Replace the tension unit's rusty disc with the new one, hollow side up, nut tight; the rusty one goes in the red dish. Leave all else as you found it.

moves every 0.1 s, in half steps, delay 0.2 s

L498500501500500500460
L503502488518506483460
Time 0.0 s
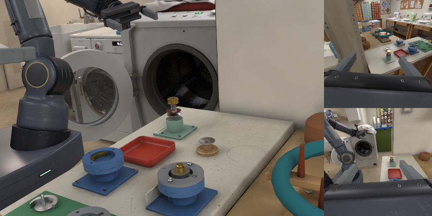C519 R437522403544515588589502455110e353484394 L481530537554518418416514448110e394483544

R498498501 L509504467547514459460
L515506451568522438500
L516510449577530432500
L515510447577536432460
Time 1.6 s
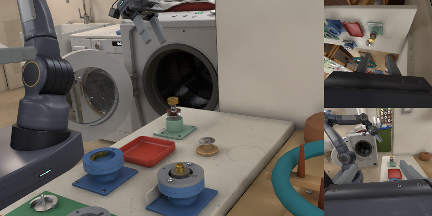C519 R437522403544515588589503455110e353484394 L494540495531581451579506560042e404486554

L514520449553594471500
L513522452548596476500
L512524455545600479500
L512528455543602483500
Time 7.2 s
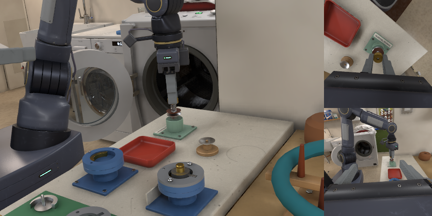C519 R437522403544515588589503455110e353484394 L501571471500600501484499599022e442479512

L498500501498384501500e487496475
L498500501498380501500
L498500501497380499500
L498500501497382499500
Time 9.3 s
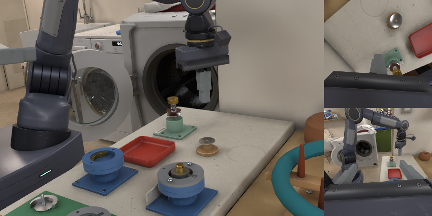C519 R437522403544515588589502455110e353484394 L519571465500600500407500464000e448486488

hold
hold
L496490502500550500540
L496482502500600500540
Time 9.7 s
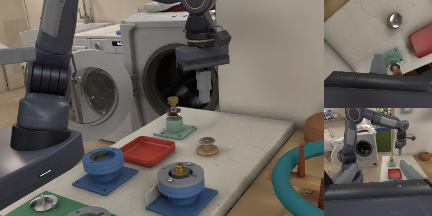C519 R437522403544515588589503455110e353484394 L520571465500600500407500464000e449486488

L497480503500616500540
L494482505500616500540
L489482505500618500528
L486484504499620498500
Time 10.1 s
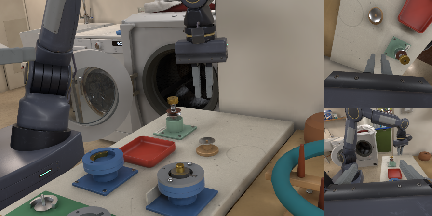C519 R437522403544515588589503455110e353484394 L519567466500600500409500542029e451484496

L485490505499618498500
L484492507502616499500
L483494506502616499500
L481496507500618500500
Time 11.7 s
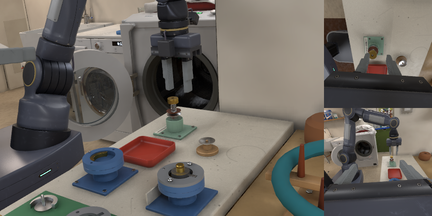C519 R437522403544515589589503455110e353484394 L504564470499600500563501423042e449482521

L485508507501616497500
L489512505500610500500
L495526502500566500500
L496536502500524500500
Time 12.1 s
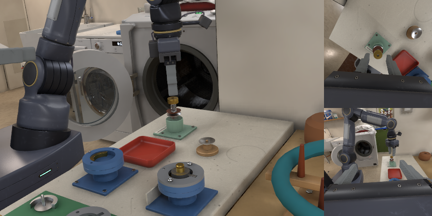C519 R437522403544515588589503455110e353484394 L501566471500600500483500401042e449482524

L498524501500504500500
hold
hold
hold
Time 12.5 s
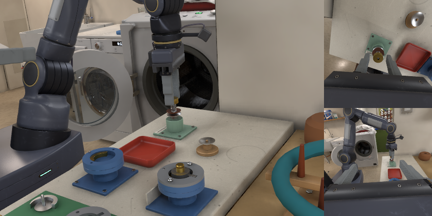C519 R437522403544515588589503455110e353484394 L501571472500600500472500404042e450482523

L498498501500500500460
L498498501500500500460
L498498501500500500460
hold
L498498501500500500466
hold
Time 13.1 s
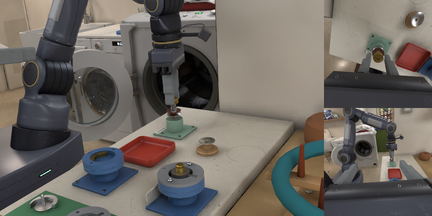C519 R437522403544515588589503455110e353484394 L501571471500600500472500404024e450482523

hold
hold
L499500503500474500500
L498500501500426500500e494496487
L499498503500394500500
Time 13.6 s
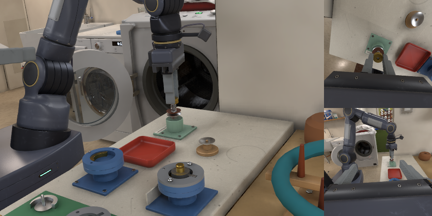C519 R437522403544515588589503455110e353484394 L501571471500600500480500402023e450482523

L499498503498384501500
L499498503498382501500
L499498503500384500500
L499498503500382500500
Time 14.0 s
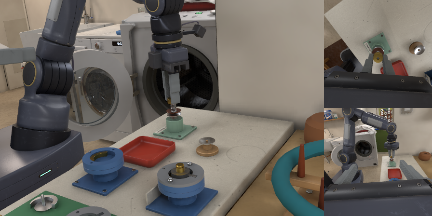C519 R437522402544515588589503455110e353484394 L501571471500600500559500420023e448481521

L499498503500384500500
L497498503500380500500
L497498503498384501500
L497498503498384501500
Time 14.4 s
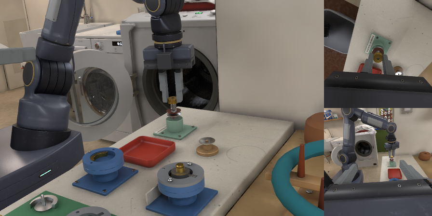C519 R437522402544515588589503455110e353484394 L501571471500600500600500496023e447481519

L497498503498382501500
L497500503499382503500
L497500503499382503500
L496500502499384503500
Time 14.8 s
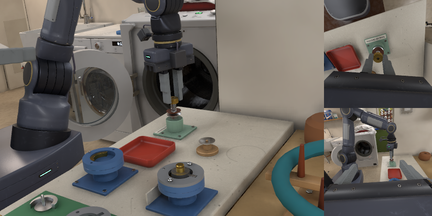C519 R437522403544515588589503455110e353484394 L501571471500600500566500575023e446480518

L496500502499384503500e490496483
L496500502498384501500
L496500502498382501500
L496500502498384501500
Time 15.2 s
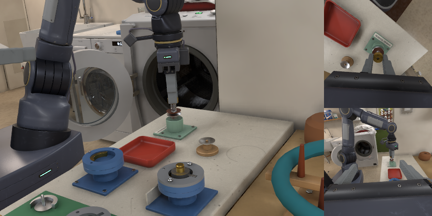C519 R437522403544515589589503455110e353484394 L501571471500600500482500598023e444479515

L496500502498382501500
L496500502498384501500
L496500502498384501500
L496500502498382501500
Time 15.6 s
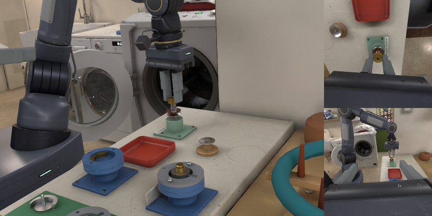C519 R437522403544515589589503455110e353484394 L501571471500600500413500549023e442479512

L496500502498384501500e486496469
L496500502501408502500
L498500501501458502500
hold
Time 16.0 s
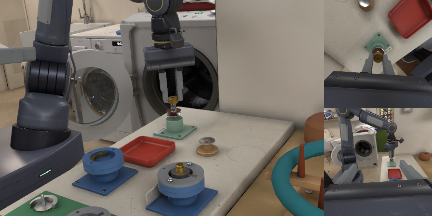C519 R437522403544515589589502455110e353484394 L501571472500600500404500470023e439478507

hold
L498500501500500500510
L498500501500500500508
hold
hold
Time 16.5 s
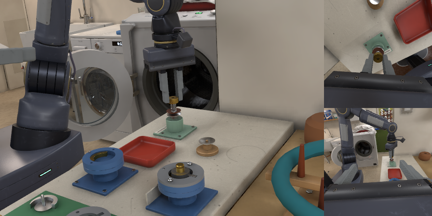C519 R437522403544515588589503455110e353484394 L501571471500600500406500466026e439478506

L498498501499508498500
L498498501499550498500
L498498501500594500500
L499498503502612499500
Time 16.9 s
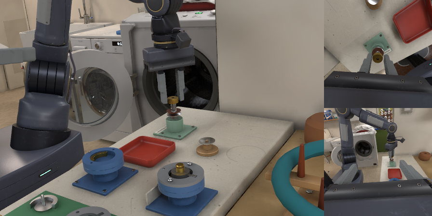C519 R437522403544515588589503455110e353484394 L501571471500600500402500481030e439478508

L501498502502616499500
L498498501500616500500
L498500501500618500500
L499500503500618500500
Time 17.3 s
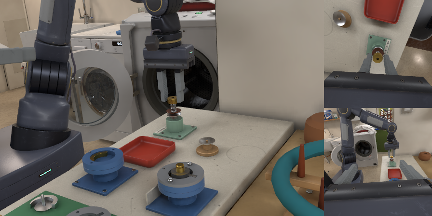C519 R437522403544515588589503455110e353484394 L501571471500600500422500563030e442479512

L499498503502618499500
L498498501502618499500
L498498501500616500500
L499498503500616500500
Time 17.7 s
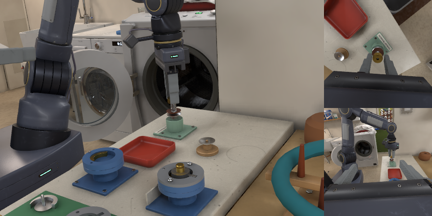C519 R437522403544515588589503455110e353484394 L501571471500600500501500600030e444479515

L498500501499618498500
L498500501499616498500
L499498503502616499500
L498498501502616499500
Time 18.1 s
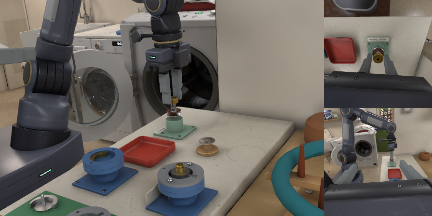C519 R437522403544515588589503455110e353484394 L501571471500600499578501563030e446480518

L498498501502618499500
L499498503502618499500
L498500501500616500500
L498500501500616500500
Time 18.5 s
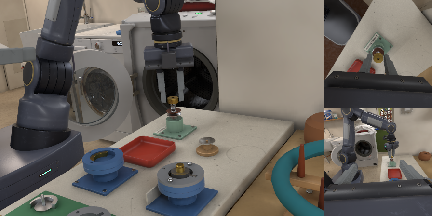C519 R437522403544515588589503455110e353484394 L501571472500600500598500479030e448481520

L498498501501620497500
L498498501501618497500
L499500503500616500500
L501500502500618500500
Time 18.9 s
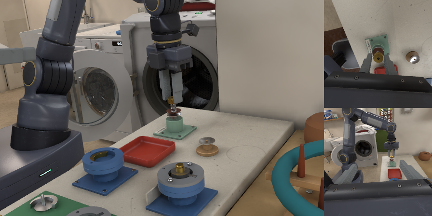C519 R437522403544515588589503455110e353484394 L501571471500600500546500411030e449482522

L500498500502608499500
L498498501502568499500
L498498501500522500500
hold
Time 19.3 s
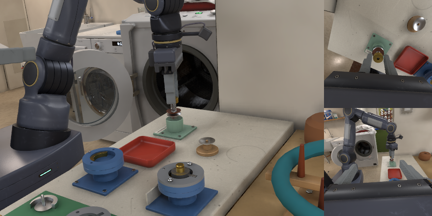C519 R437522403544515588589503455110e353484394 L501571471500600501474501403030e450482523

hold
L498500501500500500469
hold
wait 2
L498498501499492498500
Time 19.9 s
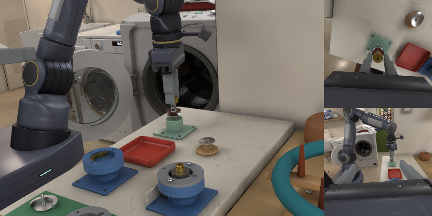C519 R437522403544515588589503455110e353484394 L501571471500600501472500404024e450482523

L498498501497450499500
L498498501498406501500
L499498503498386501500
L499498503498384501500
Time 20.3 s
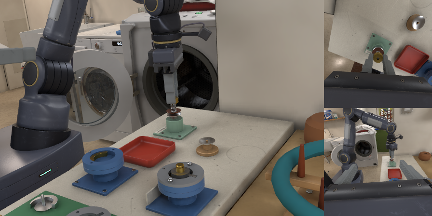C519 R437522403544515588589503455110e353484394 L501571471500600500498500400023e449482523

L499498503498382501500
L499498503498382501500e490496487
L499498503500384500500
L497498503500382500500
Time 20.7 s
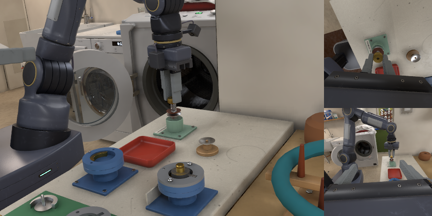C519 R437522403544515588589503455110e353484394 L501571471500600500576500435023e448481521

L497498503498384501500
L497498503498384501500
L497498503501384502500
L497498503501380502500
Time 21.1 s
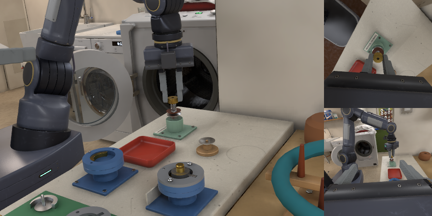C519 R437522402544515588589503455110e353484394 L501571471500600499598500517023e446481519

L497498503499380503500
L496498502498380501500
L496498502498382501500
L496498502498384501500
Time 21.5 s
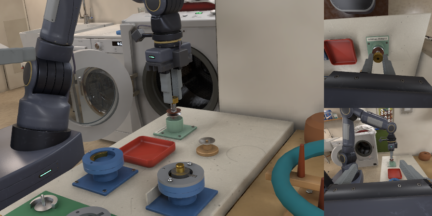C519 R437522403544515588589503455110e353484394 L501571471500600500547500588023e445480517

L496498502498384501500
L496498502498382501500e489496481
L496498502496384502500
L496498502498384501500
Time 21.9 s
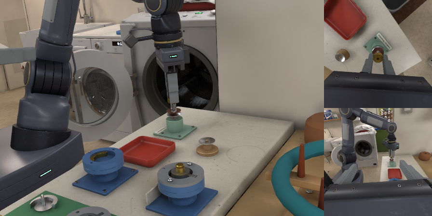C519 R437522403544515588589503455110e353484394 L501571471500600501461500592023e443479514

L496498502498382501500
L496498502498384501500
L496498502498382501500
L496498502500390500500
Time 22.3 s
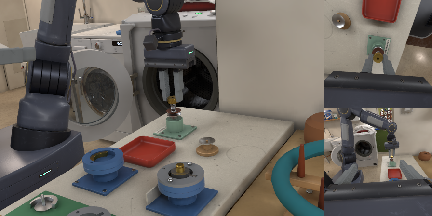C519 R437522403544515589589503455110e353484394 L501571471500600500404500529023e441479510

L496498502500434500500
L498500501500476500500
hold
hold
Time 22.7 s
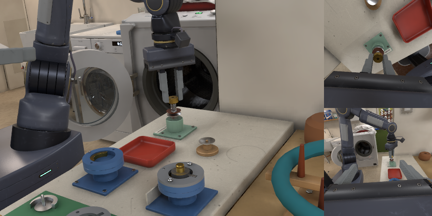C519 R437522403544515588589503455110e353484394 L501571471500600500406500466023e439478508

L498500501500502500510
L498500501500502500508
hold
hold
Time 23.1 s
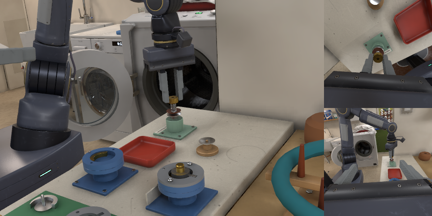C519 R437522403544515588589503455110e353484394 L501571471500600500406500466023e440478508

hold
L498498501
L498498501500508500500
L499498503500548500500
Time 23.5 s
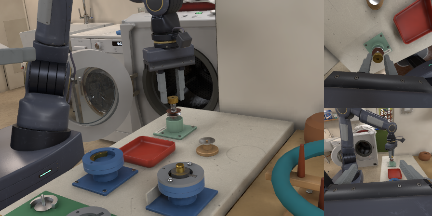C519 R437522403544515588589503455110e353484394 L501571471500600500406500466031e440478508

L499498503500592500500
L499498503500614500500
L498498501500620500500
L498498501502618499500
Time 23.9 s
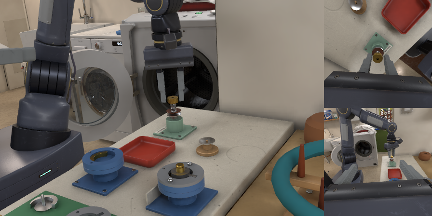C519 R437522403544515588589503455110e353484394 L501571471500600500403500523031e441479511

L498498501501616497500
L498498501499616498500
L499500503500618500500
L499500503502616499500
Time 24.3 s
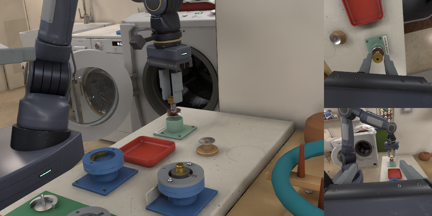C519 R437522403544515588589503455110e353484394 L501571471500600500458501591031e443479515

L498498501502618499500
L498498501502618499500
L500498500500618500500
L498498501500616500500
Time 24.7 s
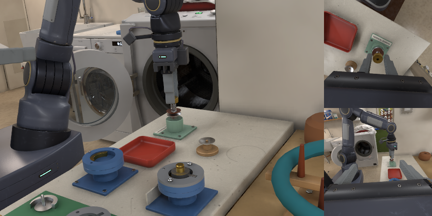C519 R437522403544515588589503455110e353484394 L501571471500600500543500590031e445480517

L498498501502620499500
L498500501502620499500
L499500503502618499500
L499500503500616500500
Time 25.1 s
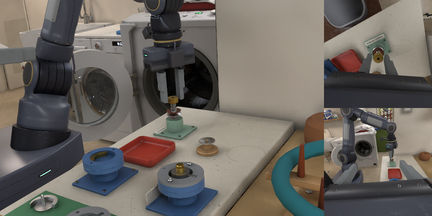C519 R437522403544515588589503455110e353484394 L501571471500600500597500523031e447481519

L498498501500616500500
L498498501501616497500
L498498501501618497500
L498500501500618500500
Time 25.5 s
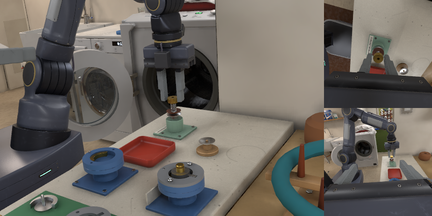C519 R437522403544515588589503455110e353484394 L501571471500600500579500439031e448482521

L501498502500616500500
L499498503502616499500
L498498501502608499500
L498500501500568500500
